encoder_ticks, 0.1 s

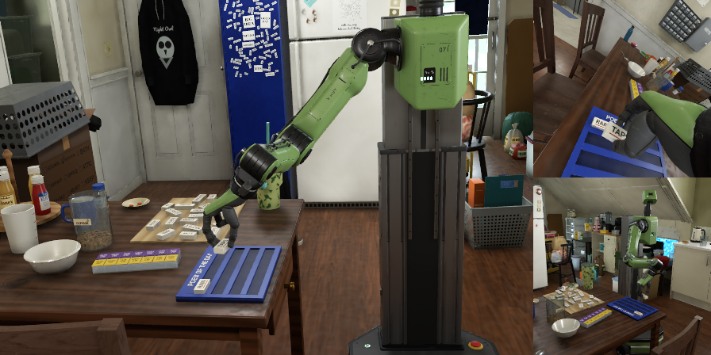R joints 21 40 77 -104 89, 454 -548 132, 0 1 -100, -27 -96 -1, 21, tips 15 28 124, 24 64 125, 6 65 125, -10 43 56. Torso joints 737. Base. Camera 1692 -280 653, -95 -12 -28, -10 99 -7
2289,2499,2925,868,3062,21,15,28,124,24,64,125,6,65,125,-10,43,56,737,0,0,2048

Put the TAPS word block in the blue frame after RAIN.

2197,2538,2940,966,3059,6,15,40,121,23,58,123,6,59,123,-10,42,57,737,0,0,2048
